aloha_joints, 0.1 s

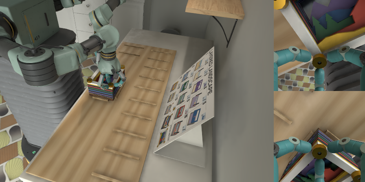R joints 94 27 -94 103 -121 105 34, 481 -97 917, 0 0 -100, -99 -15 0, 31, tips 0 -23 132, 20 12 133, -20 12 133. L joints 103 23 -104 123 -111 91 -18, 379 57 918, 0 0 -100, 1 -100 0, 31, tips 0 23 132, 20 -12 133, -20 -12 133. Torso joints 324. Base. Camera 770 -735 1499, -19 73 -66, 96 28 3
[1.799, 0.396, -1.814, 2.139, -1.945, 1.582, -0.319, 0.22, 0.000, 0.023, 0.132, 0.020, -0.012, 0.133, -0.020, -0.012, 0.133, 1.639, 0.475, -1.642, 1.802, -2.112, 1.841, 0.589, 0.22, 0.000, -0.023, 0.132, 0.020, 0.012, 0.133, -0.020, 0.012, 0.133, 0.324, 0.000, 0.000, 0.000]

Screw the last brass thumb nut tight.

[1.734, 0.411, -1.737, 2.144, -2.013, 1.682, 0.381, 0.21, 0.000, 0.023, 0.132, 0.021, -0.012, 0.133, -0.020, -0.012, 0.133, 1.704, 0.464, -1.736, 1.798, -2.024, 1.744, -0.103, 0.21, 0.000, -0.023, 0.132, 0.020, 0.012, 0.133, -0.020, 0.012, 0.133, 0.324, 0.000, 0.000, 0.000]
